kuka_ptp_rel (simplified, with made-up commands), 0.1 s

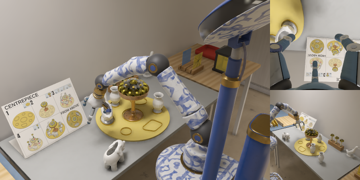R joints -3 40 10 87 -19 33 -38, 672 83 180, 38 -1 -93, 44 88 17, 119, tips 0 -68 147, 59 34 147, -59 34 147. Torso joints 580. Base. Camera -332 894 1130, 55 -64 -53, -75 -66 1

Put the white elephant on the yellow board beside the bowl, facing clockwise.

PTP_REL {A1 1.17, A2 -0.31, A3 2.17, A4 0.70, A5 3.75, A6 0.51, A7 1.58}
GRIP(119.7)
